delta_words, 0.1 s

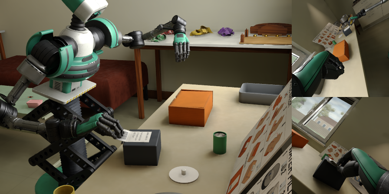R -119 488 1001, 82 57 -8, 56 -82 -6, 0, tips 14 44 123, 22 55 126, 4 55 125, -13 53 122, -28 52 110. L 140 393 1623, -2 98 -21, 3 21 98, 0, tips 15 -44 124, 21 -54 125, 4 -50 126, -13 -51 122, -28 -53 109. Base. Camera 1311, -2 34 94, 100 6 0

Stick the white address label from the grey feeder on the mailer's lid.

R left 15 up 10 away 2 tipaway 0t505526487i498479490m501491496r501494497l500501500 L right 15 down 3 near 46 ccw 1t500497499i500503499m501501499r500500500l500500500 B500500499
